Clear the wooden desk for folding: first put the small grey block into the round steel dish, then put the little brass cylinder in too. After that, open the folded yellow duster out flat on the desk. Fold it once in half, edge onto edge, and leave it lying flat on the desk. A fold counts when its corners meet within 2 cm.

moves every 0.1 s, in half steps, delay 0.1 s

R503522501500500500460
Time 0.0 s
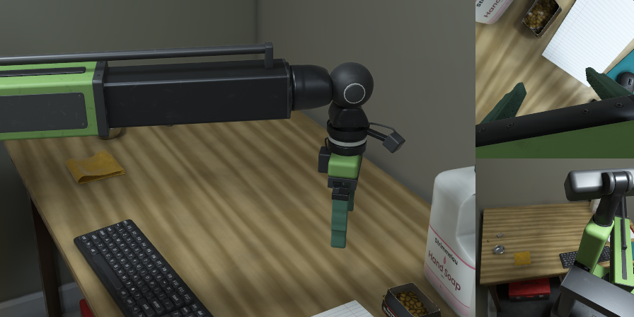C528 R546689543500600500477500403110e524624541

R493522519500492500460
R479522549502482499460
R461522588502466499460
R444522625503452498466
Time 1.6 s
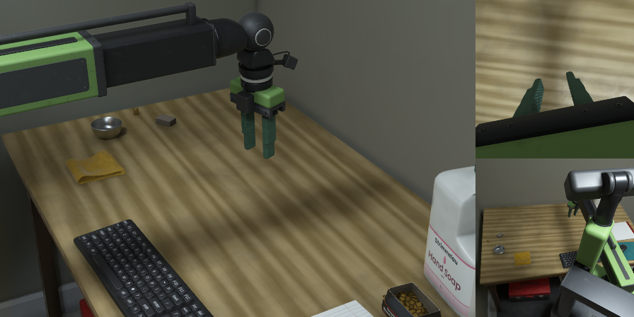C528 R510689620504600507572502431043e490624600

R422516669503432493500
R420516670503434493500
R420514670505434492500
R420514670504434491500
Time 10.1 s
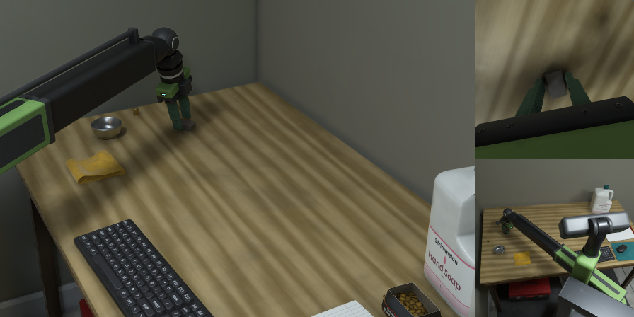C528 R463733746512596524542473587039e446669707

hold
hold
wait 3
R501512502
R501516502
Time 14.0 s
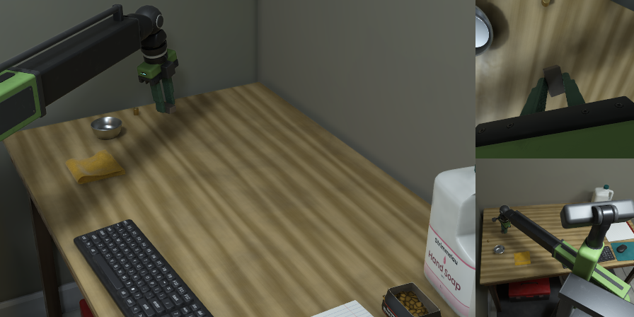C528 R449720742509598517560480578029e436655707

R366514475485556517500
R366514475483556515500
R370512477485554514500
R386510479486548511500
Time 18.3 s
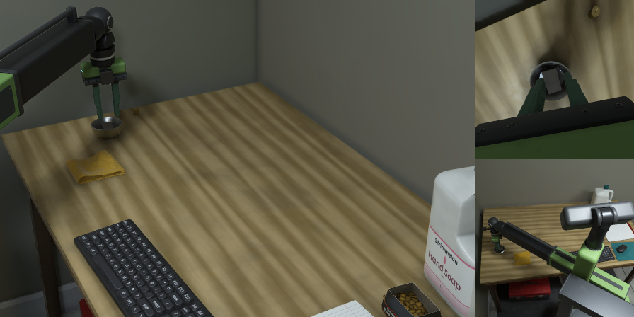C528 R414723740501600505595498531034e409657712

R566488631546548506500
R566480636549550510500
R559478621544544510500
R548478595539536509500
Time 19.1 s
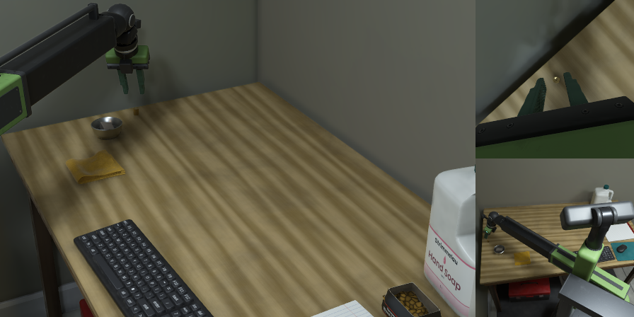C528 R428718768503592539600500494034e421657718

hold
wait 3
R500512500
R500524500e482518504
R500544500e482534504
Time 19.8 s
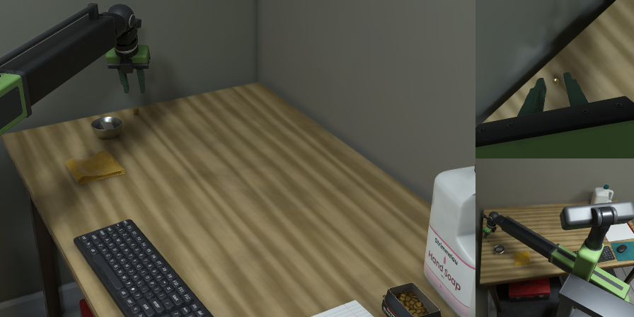C528 R428718768503592540600499494034e421657717

R503562501e482550509
R503576501e482560509
R503580501e482564509
R501574502e483564506
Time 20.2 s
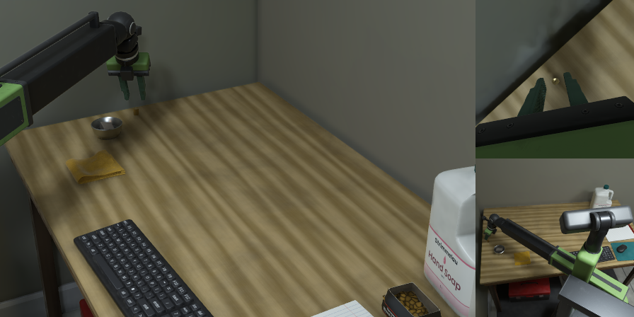C528 R428724768503592539600500494034e421664718

R501560502e482556502
hold
R502522499
hold
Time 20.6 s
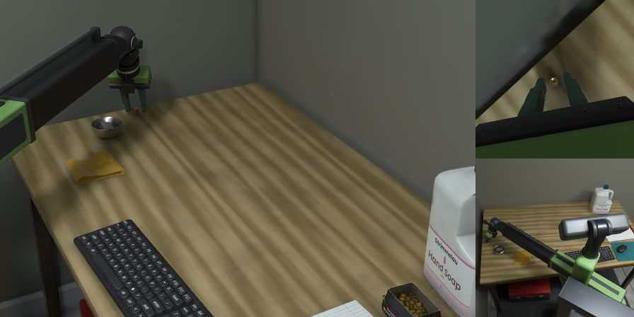C528 R428733768503592540600500494034e420672718

R502508499
hold
hold
R499506503501502502475
R498506504
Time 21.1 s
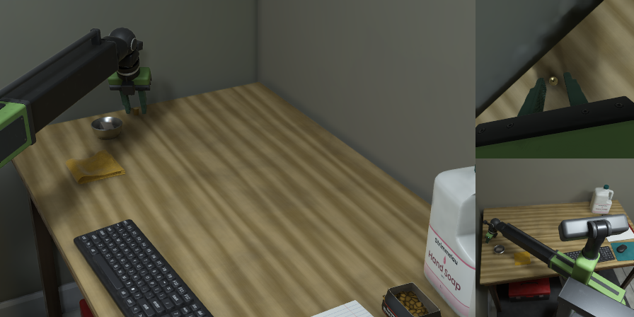C528 R428734768503592540600499494034e420673717

hold
hold
hold
R501506502
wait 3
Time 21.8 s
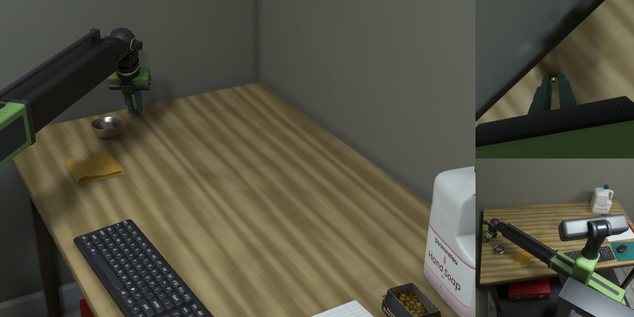C528 R427733769503592540600500493014e420673718

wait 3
R503496501e483490503
R503480501e483474503
R503460501e482456502
R502448499e482444502
R500446500e480440503
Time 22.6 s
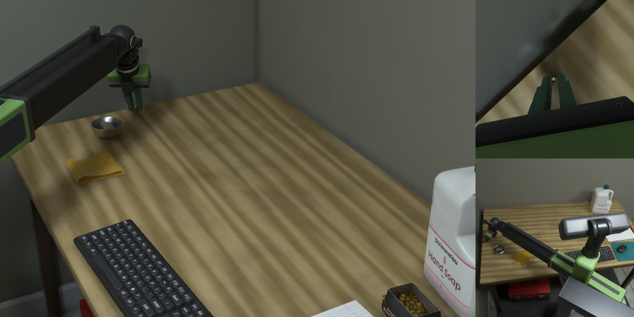C528 R427731769503592540600500493014e420670718

R500458500e480452503
hold
hold
R503504501
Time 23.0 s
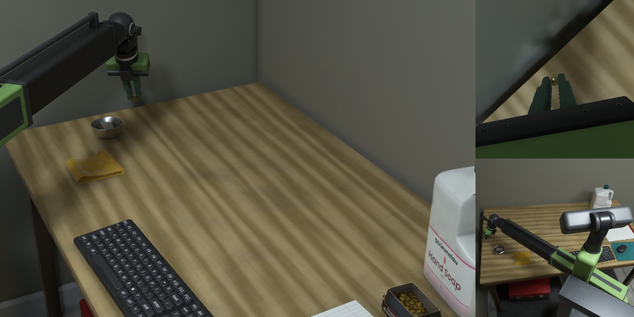C528 R427723769503592540600500493014e420662718

hold
hold
R490508480500492500500
R476508458500484500500
R460508428500474500500
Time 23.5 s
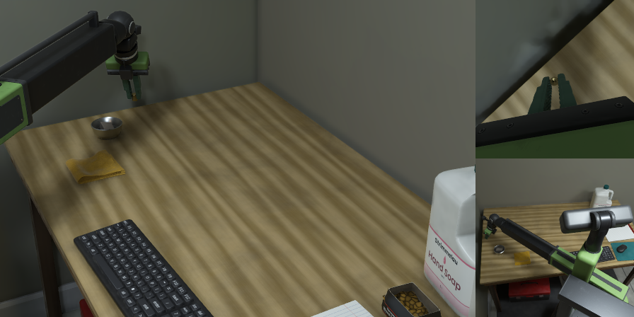C528 R427722768502592540600500495014e420662717

R449508407498468501500
R440508393498462501500
R436508387498460501500
R435506385500460500500
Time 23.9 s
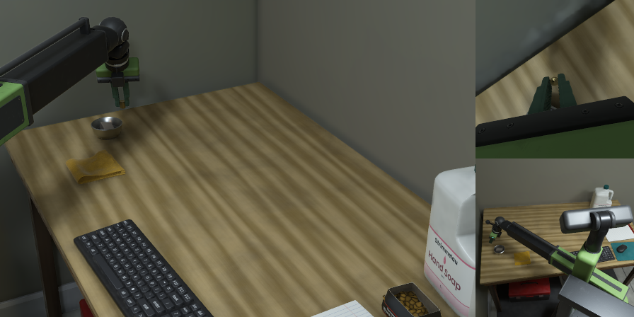C528 R419723754496592540599500511014e417662706

R437506388500460500500
R446506402500464500500
R456504422501472502500
R473506449499482503500
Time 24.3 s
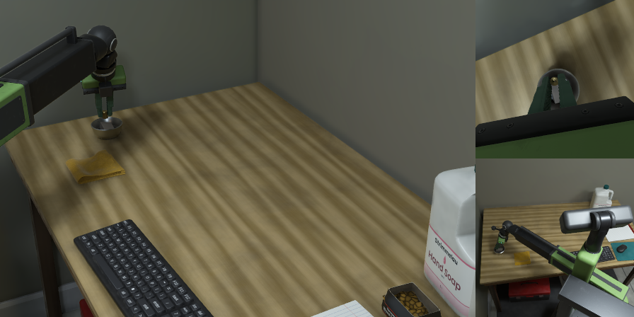C528 R409722738488591539595499531014e412662689

hold
hold
R499506498500498500500
hold
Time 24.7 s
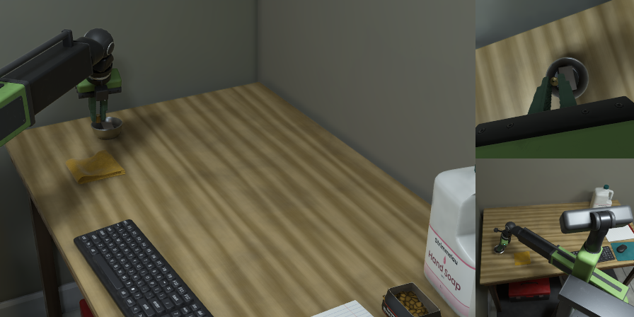C528 R406722733485591538593500536014e411662684

hold
hold
R503514501e480508506
R503526501e482518504
R503534501e482526504
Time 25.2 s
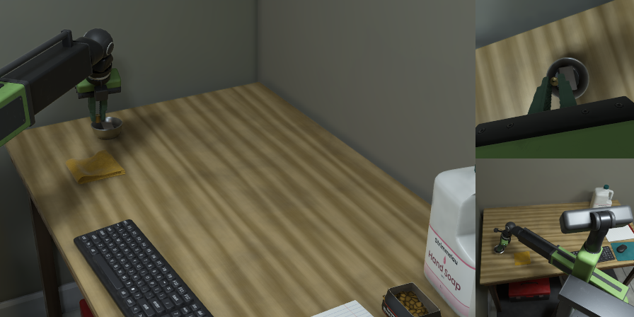C528 R406722733485591538593500537014e411662684

R503532501e482524504
hold
R502512499
hold
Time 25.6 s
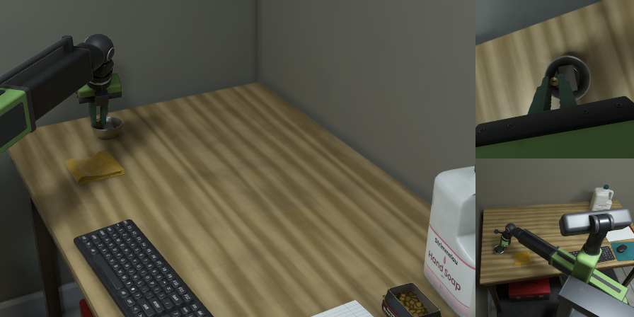C528 R406726733485591538593500537014e411666684

hold
hold
R503506501500500500510
R503506501500500500507
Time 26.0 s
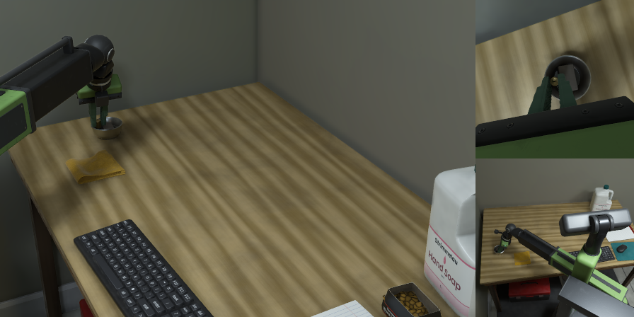C528 R406726733485591538593500537015e411666683

hold
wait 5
R500500500e481492507
R500486500e481478507
R500468500e480462506
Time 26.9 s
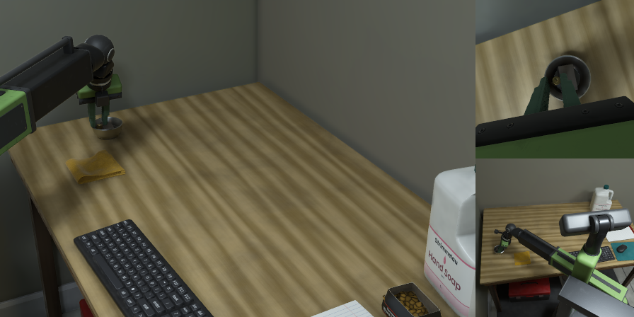C528 R406726733485591538593500537021e411666683

R503456501e481450507
R503458501e481450507
R503472501e481466507
hold
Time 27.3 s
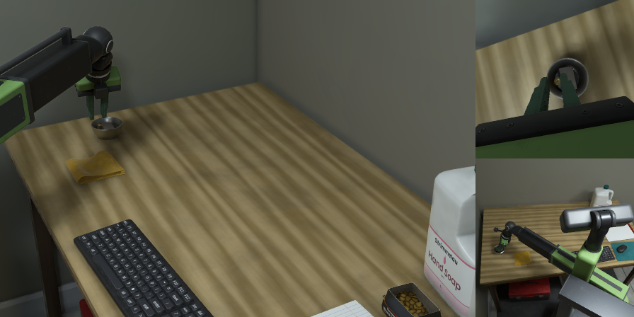C528 R406720733485591538593500537021e411660684

hold
hold
hold
R510514478493498497519
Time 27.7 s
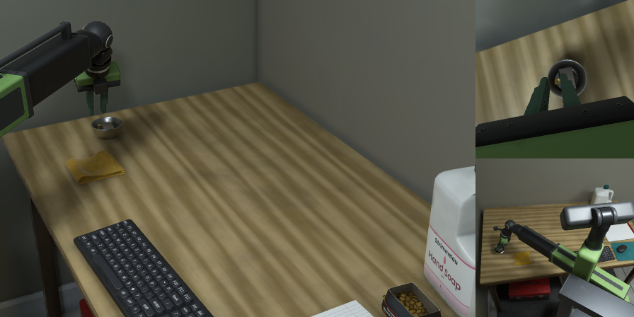C528 R406718733485591538593500537021e411657684

R520520452487498494500
R531526422478496490500
R540530397471494487500
R545530383467492485500
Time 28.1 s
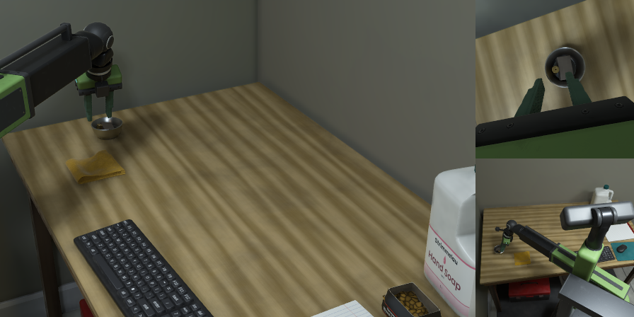C528 R409720726488594532593499538040e411657681

R547528376464492485500
R548524373462492484500
R546520374463492486500
R542516389467494488500
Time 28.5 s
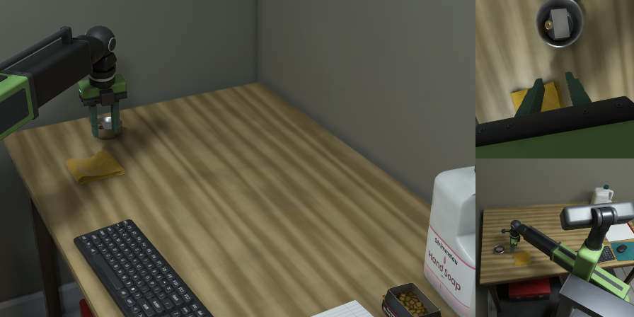C528 R416723708494599514591499542040e413657675

R534512411474494488500
R523508443481496493500
hold
hold
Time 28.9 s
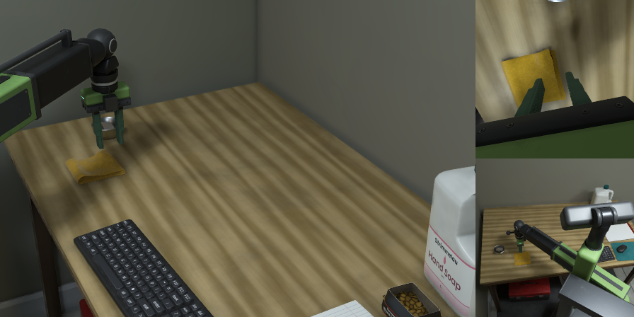C528 R420723694500600501590500545040e414657670

hold
R502508499
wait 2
R501518502e480512503
R503536501e480528503
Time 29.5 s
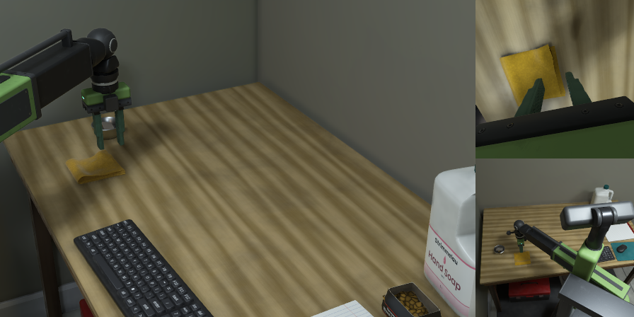C528 R421723693500600500589500545040e414657670

R503554501e480546503
R503568501e480556503
R502570499e480562503
R500560500e480554503
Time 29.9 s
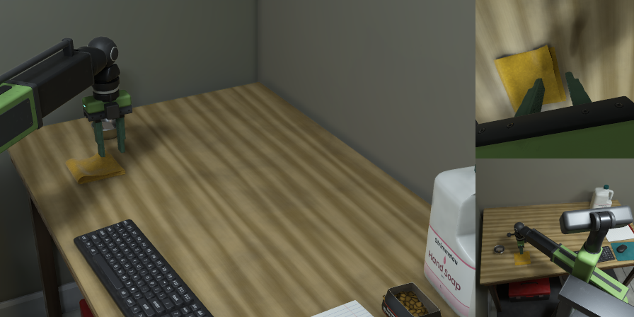C528 R421730693500600500589500545040e414663670

R500542500e480536503
hold
hold
hold
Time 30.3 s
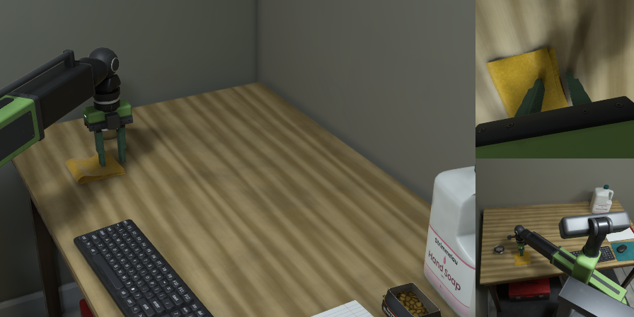C528 R421735693500600500589500545040e414669670

hold
R503508501
R503510501
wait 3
R523510495
R544510487
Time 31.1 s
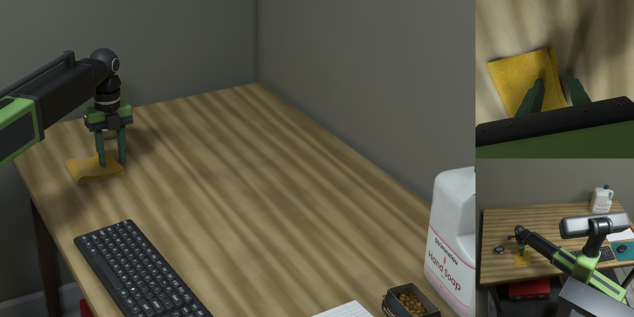C528 R421736693499600499589501545040e414670670

R574510479
R598508472
R612508468501500497500
R615508466
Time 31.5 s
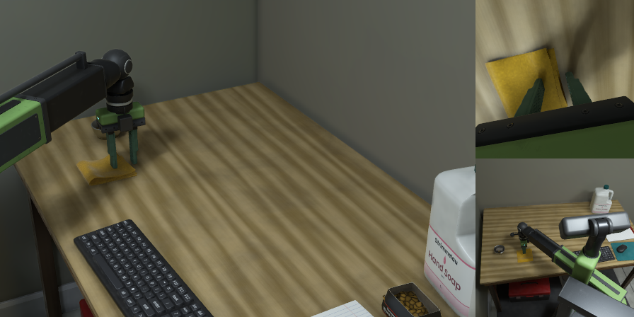C528 R430736690499600499589501545041e421670668

R603510469
R584510476501500497500
R556510484
hold
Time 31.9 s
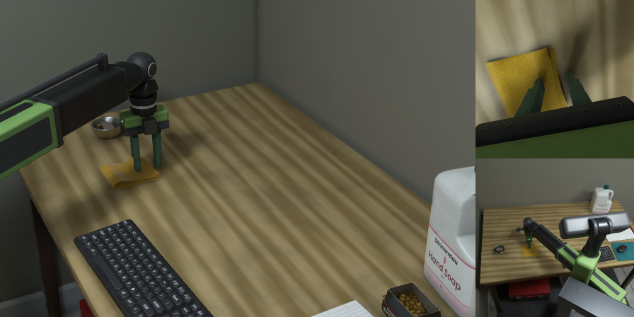C528 R445735686499600500589501545041e434670664

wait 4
R504510500
R504512500
hold
hold
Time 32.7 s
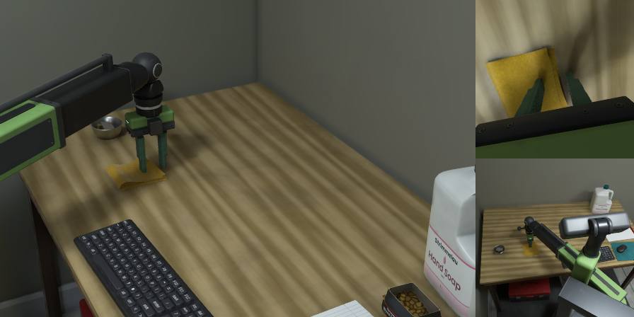C528 R447736685500600500589500545041e437670663

hold
R525512494
R546512487
R576512478
R598512472
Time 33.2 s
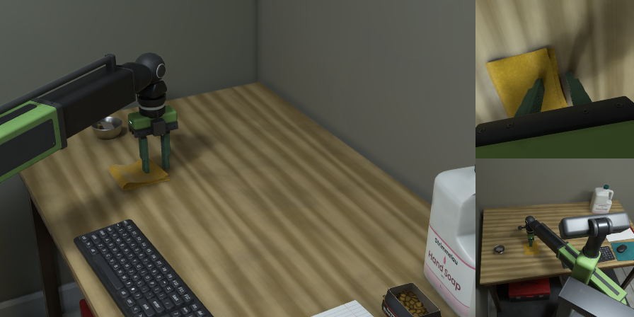C528 R450736684499600500589501545041e439670663

R612512468
R616512467501500497500
R604512470
R586512475
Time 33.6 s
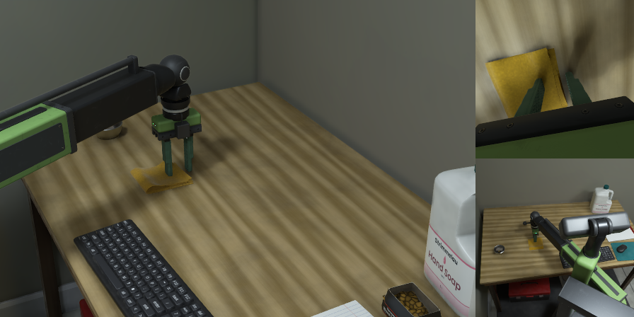C528 R466735680499600500590500545041e452670660

R558512483
hold
hold
hold
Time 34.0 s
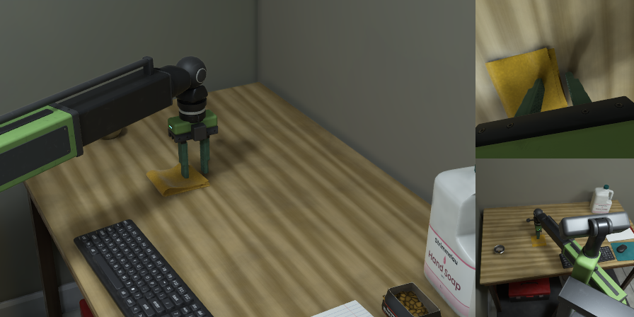C528 R474735677500600500590500545041e460670657

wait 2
R504514500
R503516501
hold
R503516501
hold
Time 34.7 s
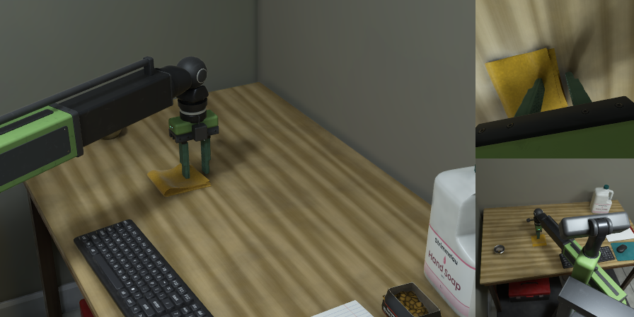C528 R474735677500600500590500545040e461670657

hold
R525514494
R546514487
R576514478
R598514472
